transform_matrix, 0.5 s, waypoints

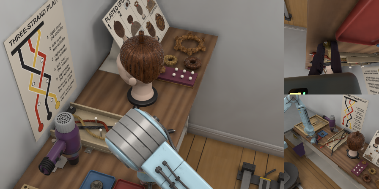R 448 -283 18, 22 -33 -92, 83 56 -1, 15. Camera 213 360 1056, 26 -67 -69, -94 -35 -1
matrix: -0.519 0.827 0.218 0.448 0.757 0.562 -0.332 -0.283 -0.397 -0.008 -0.918 0.018; gripper: 0.015

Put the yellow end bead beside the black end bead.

matrix: -0.519 0.827 0.218 0.446 0.757 0.563 -0.332 -0.284 -0.397 -0.008 -0.918 0.018; gripper: 0.005
